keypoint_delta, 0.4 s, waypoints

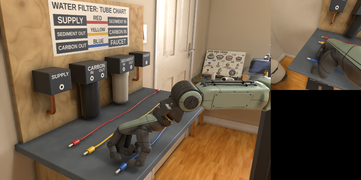R -31 381 532, -25 88 -39, -84 0 54, 11, tips 22 35 129, 24 78 131, 8 52 90, -13 49 80. Base. Camera 1251, 0 29 96, 100 0 0

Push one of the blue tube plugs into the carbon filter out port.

R497516495496499502504499498t500499500i500500500m500500500r500500500 B500500500
